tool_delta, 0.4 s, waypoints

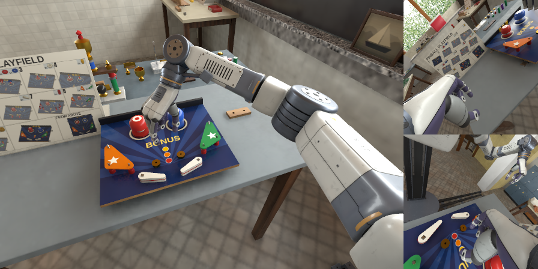R -103 395 408, 4 100 -3, -66 0 -75, 33, tips 15 14 124, 15 80 125, 6 43 74, -10 41 66, -21 40 59. L -505 322 142, 0 100 0, 12 0 -99, 18, tips 15 -24 124, 15 -70 125, 6 -44 74, -10 -40 66, -21 -39 59. Base. Head -13 44. Camera 1330, 0 70 72, 100 0 0

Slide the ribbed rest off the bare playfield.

R500501500500500500500t500501500i500500500m500500500r500500500l500500500 L499501501500500500499t500500500i499500500m500500500r500500500l501500499 B508428447
